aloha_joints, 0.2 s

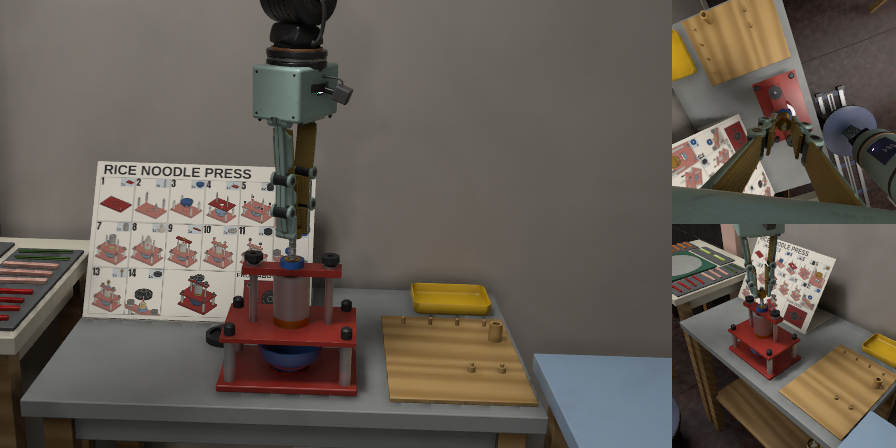R joints -18 21 111 0 48 -110, 657 199 1022, 0 0 -100, -79 -61 0, 26. Torso joints 26. Camera 194 -965 1406, 40 87 -30, 91 -41 3
[-0.308, 0.375, 1.931, -0.001, 0.840, -1.924, 0.15, 0.026]

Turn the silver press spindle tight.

[-0.308, 0.372, 1.939, -0.001, 0.827, -1.584, 0.09, 0.026]
